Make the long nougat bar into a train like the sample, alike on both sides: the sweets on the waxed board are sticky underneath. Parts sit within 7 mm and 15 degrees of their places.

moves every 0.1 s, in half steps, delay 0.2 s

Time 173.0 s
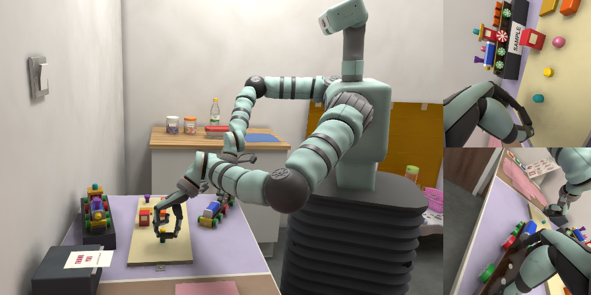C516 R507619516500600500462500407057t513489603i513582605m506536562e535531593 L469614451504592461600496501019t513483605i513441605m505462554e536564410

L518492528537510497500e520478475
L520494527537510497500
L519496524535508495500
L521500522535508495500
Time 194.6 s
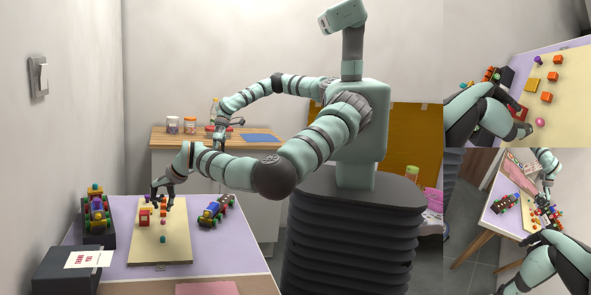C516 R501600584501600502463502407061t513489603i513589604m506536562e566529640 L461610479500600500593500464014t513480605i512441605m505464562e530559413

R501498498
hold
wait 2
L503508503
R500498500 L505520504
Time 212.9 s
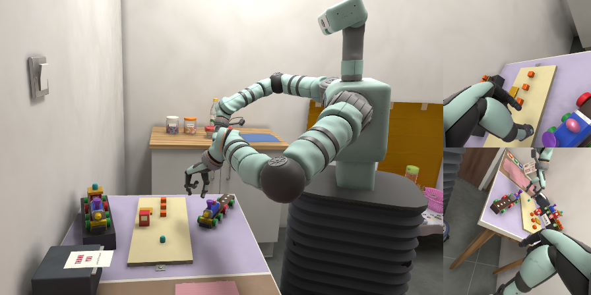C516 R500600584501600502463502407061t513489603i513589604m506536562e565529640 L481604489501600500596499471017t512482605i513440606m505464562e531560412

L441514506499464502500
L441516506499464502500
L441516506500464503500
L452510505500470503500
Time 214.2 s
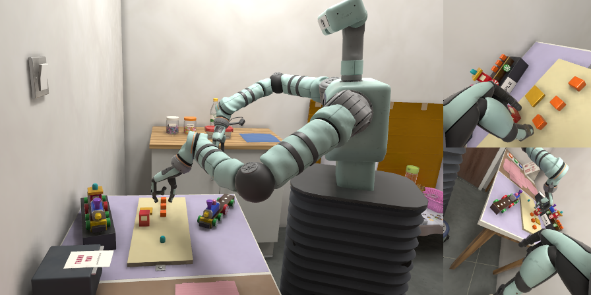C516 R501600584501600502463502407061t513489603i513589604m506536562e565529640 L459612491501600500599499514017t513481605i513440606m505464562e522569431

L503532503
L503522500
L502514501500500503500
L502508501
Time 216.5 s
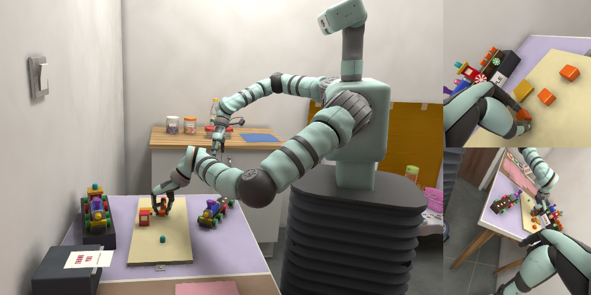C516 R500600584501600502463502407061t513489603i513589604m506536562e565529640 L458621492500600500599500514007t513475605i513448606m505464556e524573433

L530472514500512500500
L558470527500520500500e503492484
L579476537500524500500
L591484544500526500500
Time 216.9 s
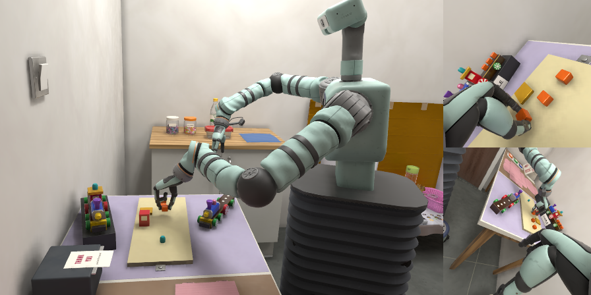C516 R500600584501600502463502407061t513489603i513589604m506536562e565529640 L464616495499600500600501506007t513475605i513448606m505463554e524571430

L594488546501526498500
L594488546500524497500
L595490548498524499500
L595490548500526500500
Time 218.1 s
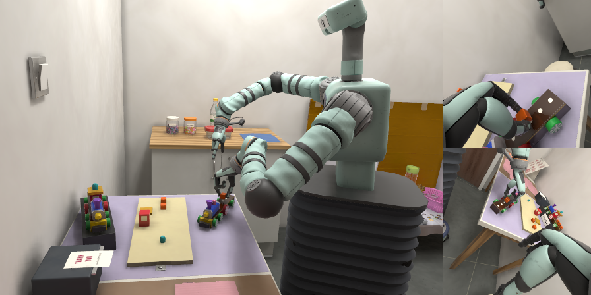C516 R500600584501600502463502407061t513489603i513589604m506536562e565528640 L506615516500600499593500463007t513475605i513448606m505463554e528580433

hold
L503502500
L501506498
L501508498
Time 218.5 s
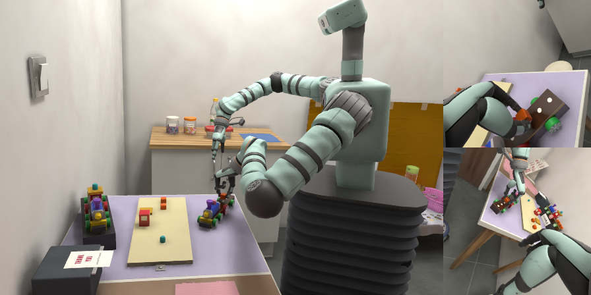C516 R501600584501600502463502407061t513489603i513589604m506536562e565528640 L506615517500600500593500463007t513475605i513448606m505463554e529580433

L501508498
L503506500
L503504500
hold
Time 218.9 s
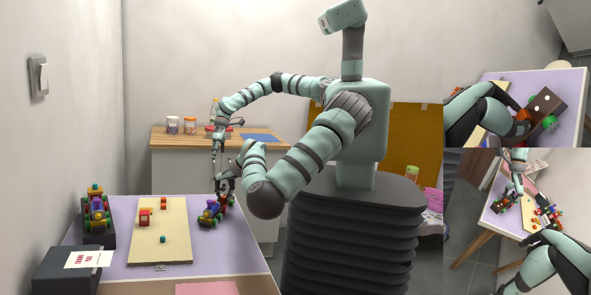C516 R501600584501600502463502407061t513489603i513589604m506536562e565528640 L506618516500600500593500463007t513475605i513448606m505463554e530581433

hold
Lt500495499i501506498
L501498498t500498500i500502500
L503496500t500501500i500499500
L503496500t500501500i500499500
Lt500502500i500498500
L501494498t500502500i500498500
L501486498t500505500i500494500m500500501
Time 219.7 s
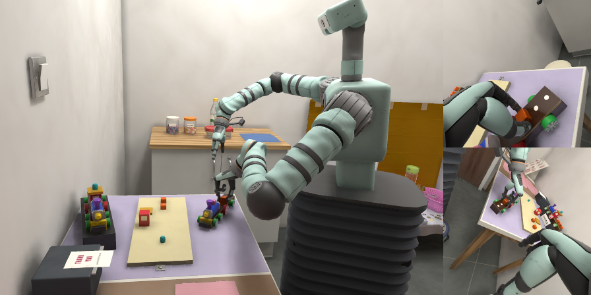C516 R500600584501600502463502407061t513489603i513589604m506536562e565528640 L507618516500600500593500463010t512477605i513446606m505463554e530581433

L500476500502498501500m500499503
L493462496500494500500t500503500m500499504
L479454493500488500500m500501506
L449468486500480500500m500502504
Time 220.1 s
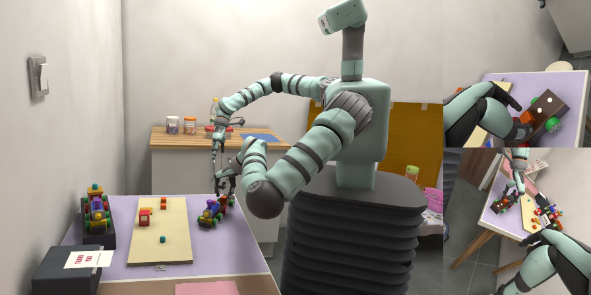C516 R501600584501600502463502407061t513489603i513589604m506536562e565528640 L506613516500600500594500465017t512481605i513440606m505462557e528580433

L421488479500474500500m500501503
L409498475500472500500m500500502
L408500473499472502500
L408498473500472503500e480480509
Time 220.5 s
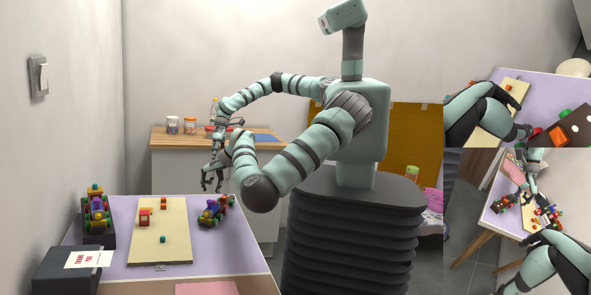C516 R500600584501600502463502407061t513489603i513589604m506536562e565528640 L490609512501600500598499482017t512481605i513440606m505464562e525576434

L408498473500474503500
L408498473499474502500
L411498476499474502500
L428500480500478503500
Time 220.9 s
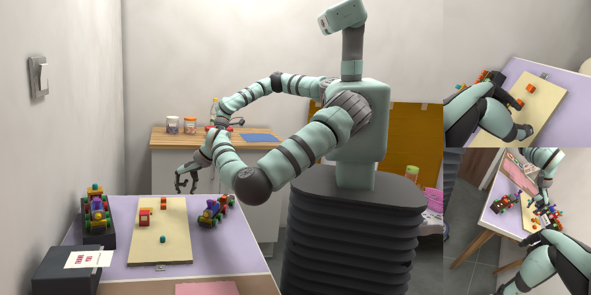C516 R501600584501600502463502407061t513489603i513589604m506536562e565528640 L470610507501600500600499502017t512481605i513440606m505463562e521573437

L450500485502484501500
L474496491
L493496496499498502500
hold
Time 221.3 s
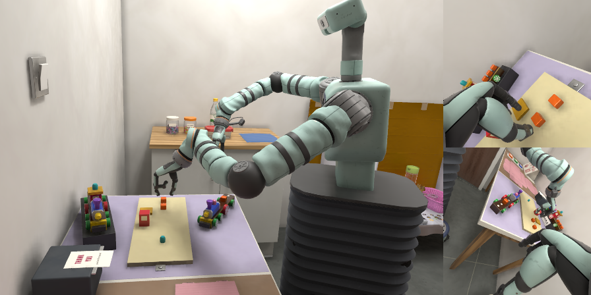C516 R500600584501600502463502407061t513489603i513589604m506536562e565528640 L458610503501600500599499515017t512481605i513440606m505463562e518571441

hold
L503508503
L502520504
L502532504
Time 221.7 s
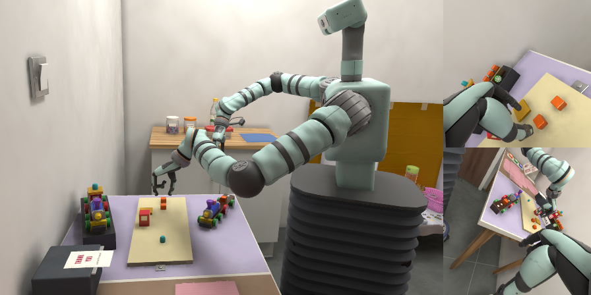C516 R501600584501600502463502407061t513489603i513589604m506536562e565528640 L458611503500600500599500515017t512481605i513440606m505463562e518571441

L502538504
L502532501
L502522501502500501500
L503514500
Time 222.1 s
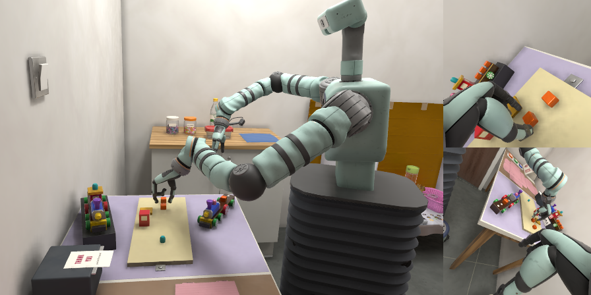C516 R500600584501600502463502407061t513489603i513589604m506536562e565528640 L457619504500600500599500515017t512481605i513440606m505463562e520574443

L503508500
hold
hold
hold
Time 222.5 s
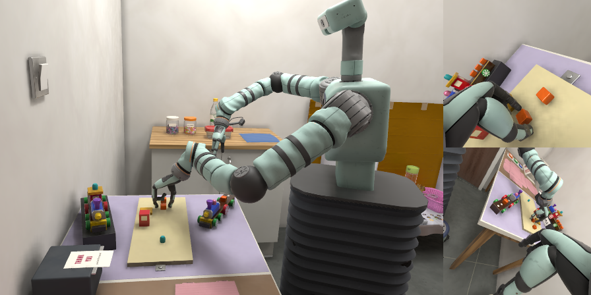C516 R500600584501600502463502407061t513489603i513589604m506536562e565528640 L457621505500600500599500515017t512481605i513440606m505463562e520575443

Lt500494500i500508500
L503498497
Lt500494499i500508499
Lt501495499i501508499
Lt500497500i500503499
Lt501497499i501506498m500500499
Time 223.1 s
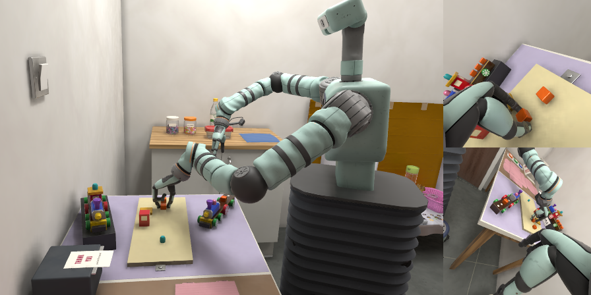C516 R500600584501600502463502407061t513489603i513589604m506536562e565528640 L457621504500600500599500515008t512476604i513447606m505463562e520575443

Lt501493498i502509497m500500497
hold
Li501507498m500500497
Lm500500497
hold
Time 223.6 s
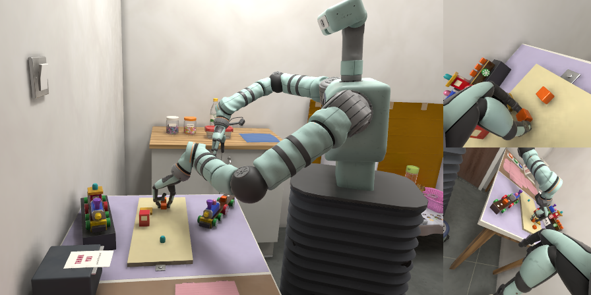C516 R501600584501600502463502407061t513489603i513589604m506536562e565528640 L458621504500600500599500515007t513476604i514449605m505463560e520575443

hold
Lm500500497
hold
hold
hold
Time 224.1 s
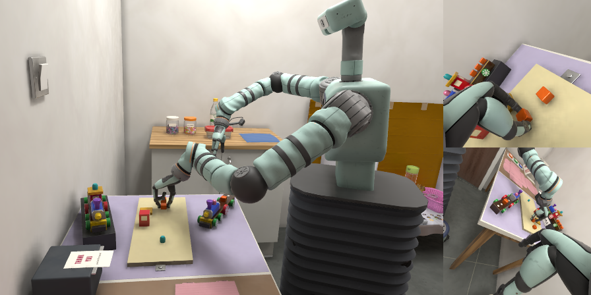C516 R500600584501600502463502407061t513489603i513589604m506536562e565528640 L458621504500600500599500515007t513476604i513448605m506463556e520575443

L500496500
L497496500
L496494499
L495494496
L497490497
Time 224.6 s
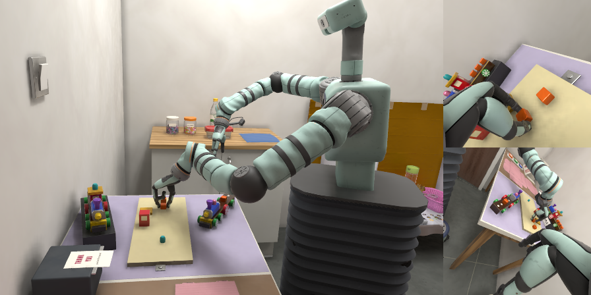C516 R500600584501600502463502407061t513489603i513589604m506536562e565528640 L457621504500600500599500515007t513476604i513448605m506463555e520575443

L498482499
L517468504500508500500e495486491
L547454515500516500500e498488480
L573454524500522500500e505496478
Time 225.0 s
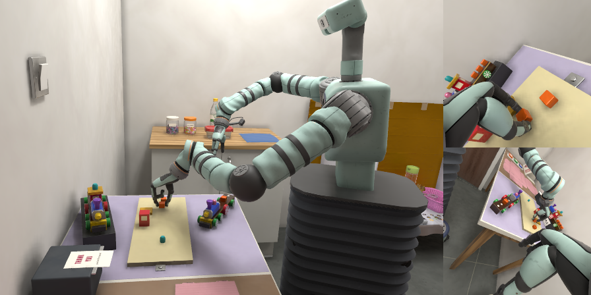C516 R500600584501600502463502407061t513489603i513589604m506536562e565528640 L456619504500600500599500514007t513476604i513448605m506463555e519573442

L591464528500526500500
L601476532500526500500
L604490534498526499500
L606500535500526497500
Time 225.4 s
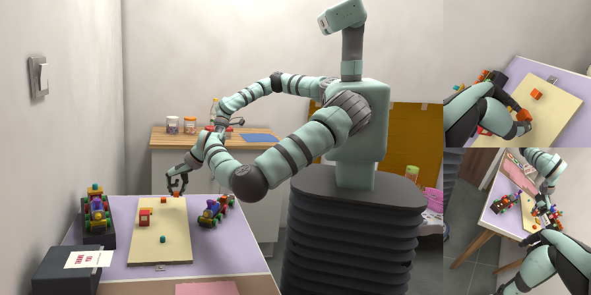C516 R501600584501600502463502407061t513489603i513589604m506536562e565528640 L473610510499600500600501497007t513476604i513449605m506463555e522574438

L606502535501526498500
L606504535501526498500e512522510
L604506534500526497500e513522516
L582512526498522499500e513520513
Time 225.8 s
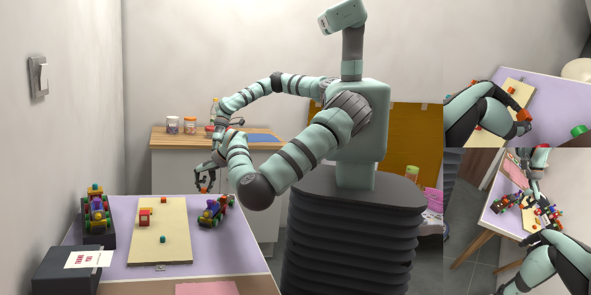C516 R500600584501600502463502407061t513489603i513589604m506536562e565528640 L495611517499600500597501477007t513476604i513449605m506463555e525579438

L544518513500516500500
L516518503501508498500
hold
L503500500
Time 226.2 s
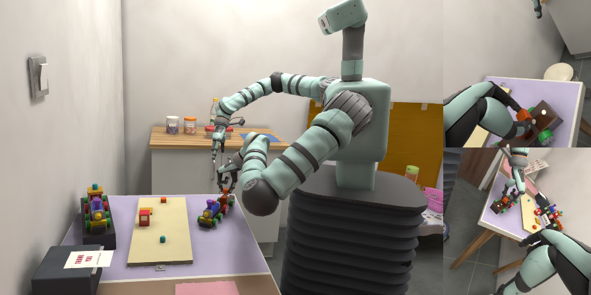C516 R501600584501600502463502407061t513489603i513589604m506536562e565528640 L509614522499600500593501464007t513476604i513448605m506463555e528582439

hold
hold
L500502500
L500506500
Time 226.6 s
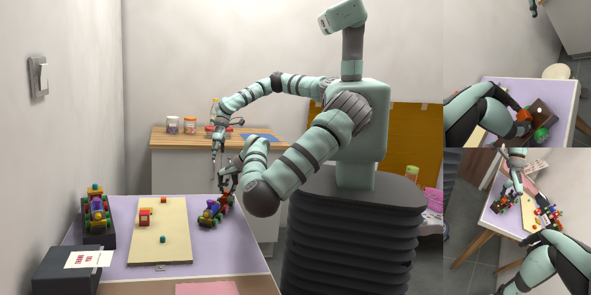C516 R500600584501600502463502407061t513489603i513589604m506536562e565528640 L509615522500600500593500464007t513476604i513448605m506463555e528582439

L501508498
L501510498
L501508498
L503504500
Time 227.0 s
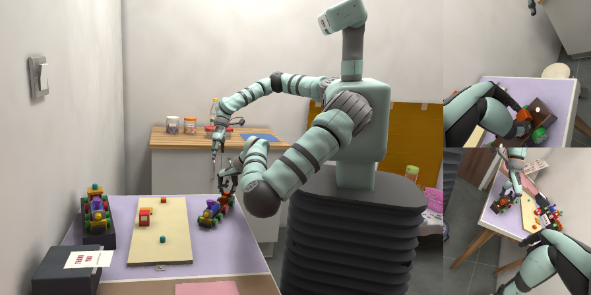C516 R500600584501600502463502407061t513489603i513589604m506536562e565528640 L509617522500600500593500464007t513476604i513448605m506463555e528583439

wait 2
Lt501495499i501505499
L501498498t500498500i500502500
L501496498t500501500i500499500
Lt500501500
L503496500t500502500i500498500
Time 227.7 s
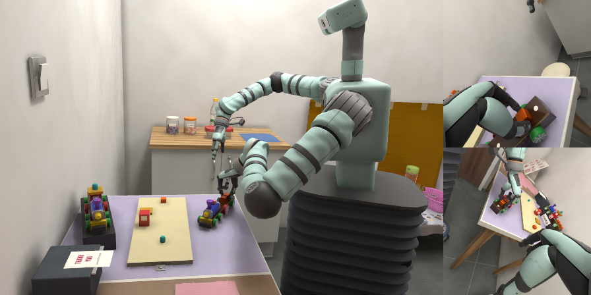C516 R501600584501600502463502407061t513489603i513589604m506536562e565528640 L509618522500600500593500464009t512477604i513447606m506463555e529583439

L503494500t500502500i500498500
L501486498t500505500i500494500m500500501
L500474497t500503500m500500504
L490460497500494500500m500500505
L474454497500486500500m500500505
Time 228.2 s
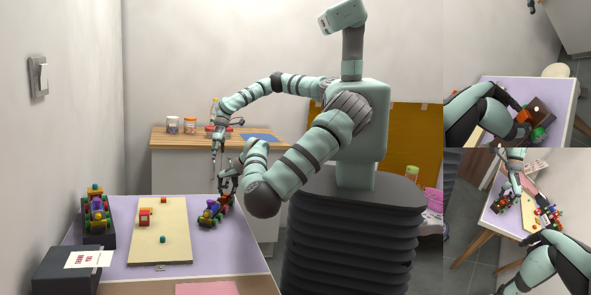C516 R501600584501600502463502407061t513489603i513589604m506536562e565528640 L509616522500600500593500464014t512480604i513443606m506463555e528583439

L443470494500480500500m500500504
L415490490500476500500e477478509
L402498487499472502500e475476511
L401498485499472502500
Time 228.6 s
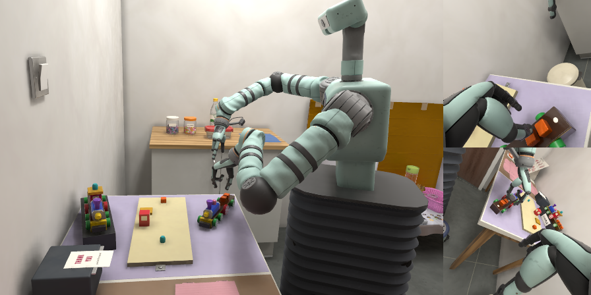C516 R501600584501600502463502407061t513489603i513589604m506536562e565528640 L499609521500600501597500475016t512481604i513440606m506464561e524579442

L402498487500472500500
L402498487502472501500
L401498488500474503500
L405498486500474503500
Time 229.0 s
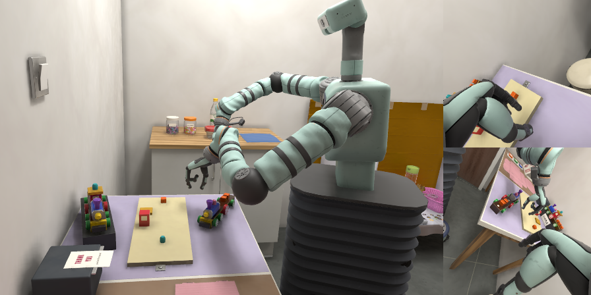C516 R500600584501600502463502407061t513489603i513589604m506536562e565528640 L477610518501600500600499496016t512481604i513440606m506463562e520575446

L422498488500478503500
L445498491500484503500
L473498496
hold
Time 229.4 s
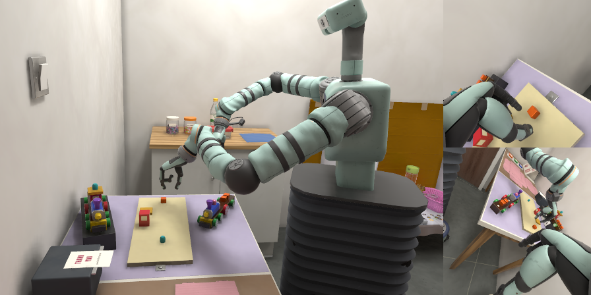C516 R500600584501600502463502407061t513489603i513589604m506536562e565528640 L458610516501600500599499513016t512481604i513440606m506463562e516572453

hold
hold
hold
hold
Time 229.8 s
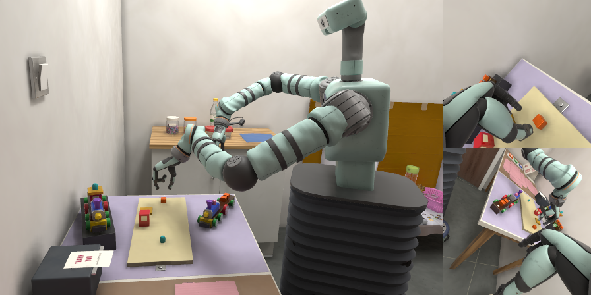C516 R501600584501600502463502407061t513489603i513589604m506536562e565528640 L456610516500600500599500515016t512481604i513440606m506463562e516572453

L502508501
L500520503
L500532503e500504510
L501538506
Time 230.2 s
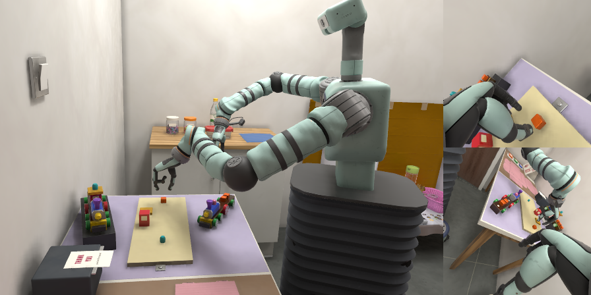C516 R501600584501600502463502407061t513489603i513589604m506536562e565528640 L456612516500600500599500515016t512481604i513440606m506463562e516573454

L502532504
L502520501500500500500
L503512500
L503508497
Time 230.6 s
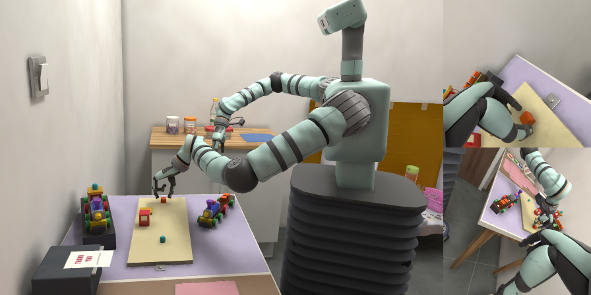C516 R500600584501600502463502407061t513489603i513589604m506536562e565528640 L455620517500600500599500515016t512481604i513440606m506463562e517574455

hold
L501498498
hold
hold
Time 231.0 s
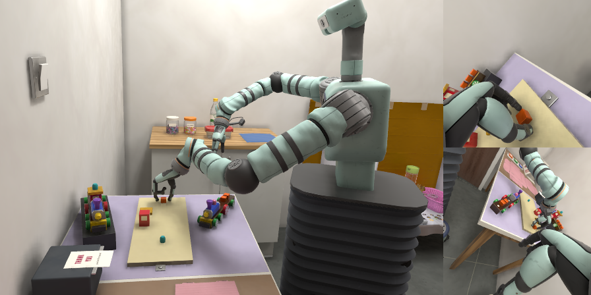C516 R500600584501600502463502407061t513489603i513589604m506536562e565528640 L455621517500600500599500515016t512481604i513440606m506463562e517575455

Lt500497500i499504500
L503498500t501495500i500506500
Lt500495500i500507500
Lt500495500i500507500
Lt500496500i501507500
Lt500500499i500504499
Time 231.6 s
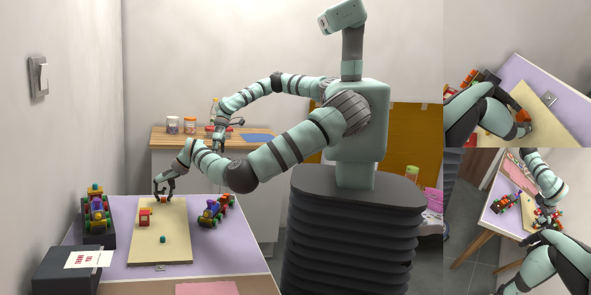C516 R501600584501600502463502407061t513489603i513589604m506536562e565528640 L456621517500600500599500515009t513476604i513446606m506463562e517575455

Lt500496498i501507497m500500499
L504498498t500494498i501509497m500500497
Lt501492499
Li501506498m500500497
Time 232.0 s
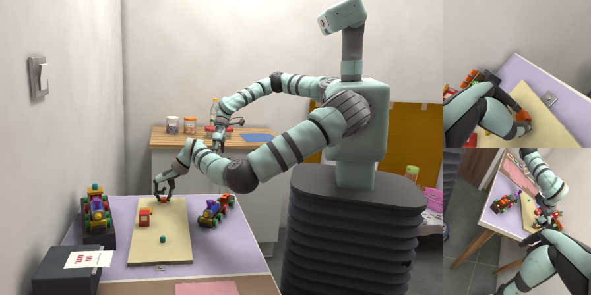C516 R500600584501600502463502407061t513489603i513589604m506536562e565528640 L456621517500600500599500515008t512477604i513449605m506463561e517575455

Lm500500497
Lt501493498i501507498
hold
Lm500500497
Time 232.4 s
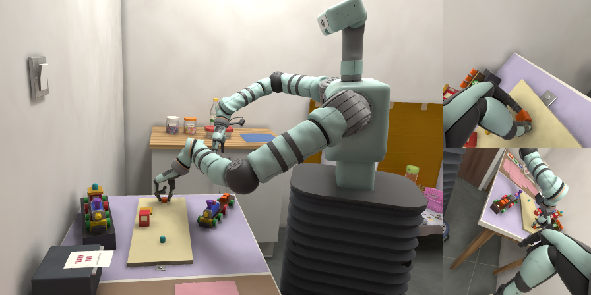C516 R501600584501600502463502407061t513489603i513589604m506536562e565528640 L456621517500600500599500515007t513476605i513449605m506463557e517575455

hold
hold
L501496498
L498496499
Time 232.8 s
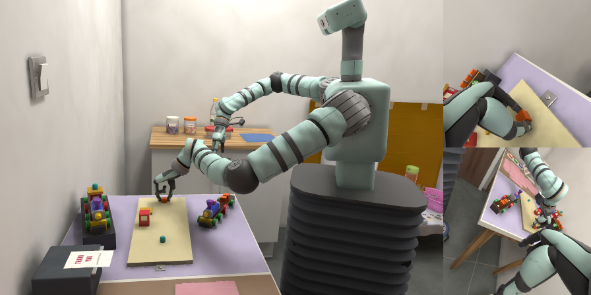C516 R500600584501600502463502407061t513489603i513589604m506536562e565528640 L456621517500600500599500515008t513476604i513449606m506463555e517575455

L497494497
L494494498
L494492498
L498484499
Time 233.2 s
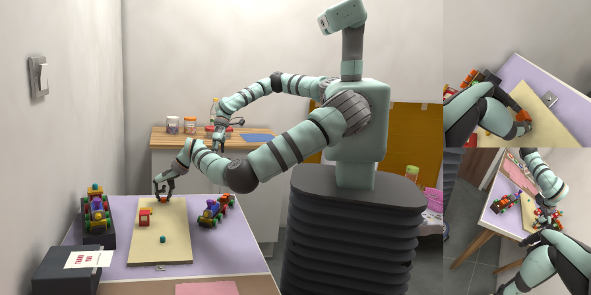C516 R501600584501600502463502407061t513489603i513589604m506536562e565528640 L455621517500600500599500515008t513476604i513449606m506463554e517574455

L508476499500502500500
L537472505500512500500
L571472512500520500500
L594478518500524500500e514512470
